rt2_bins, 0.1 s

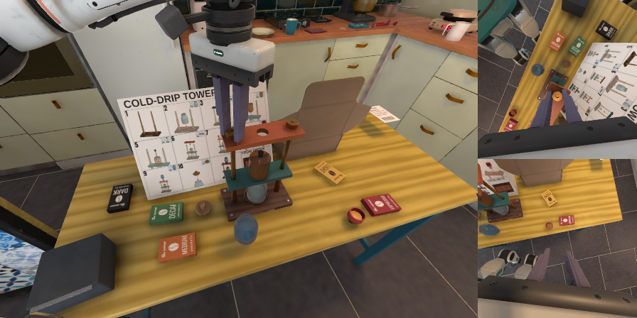R 344 -339 293, 21 2 -98, 7 -100 0, 39. L 458 68 279, -1 0 -100, 51 86 -1, 26. Base. Head 8 46. Camera 150 11 522, 69 10 -72, 14 -99 0

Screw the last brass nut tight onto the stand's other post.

0 128 128 128 128 128 128 178 128 128 128 128 128 128 170 128 128 128 128 128
